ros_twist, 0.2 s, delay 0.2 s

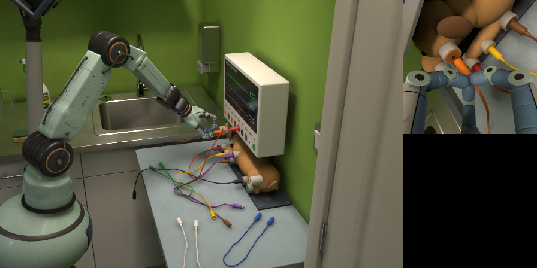R 582 278 116, 70 6 -71, -71 -6 -70, 2, tips 0 -9 131, 10 3 133, -7 2 133. Camera 130 -1302 887, 23 88 -43, 97 -25 -1

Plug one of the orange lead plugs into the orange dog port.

twist: {linear: {x: 0.039, y: 0.002, z: 0.001}, angular: {x: 0.00, y: 0.00, z: 0.00}}
gripper: {position: 0.000}
thumb: {thumb_x: 0.000, thumb_y: 0.000, thumb_z: 0.000}
index: {index_x: 0.000, index_y: 0.000, index_z: 0.000}
middle: {middle_x: 0.000, middle_y: 0.000, middle_z: 0.000}
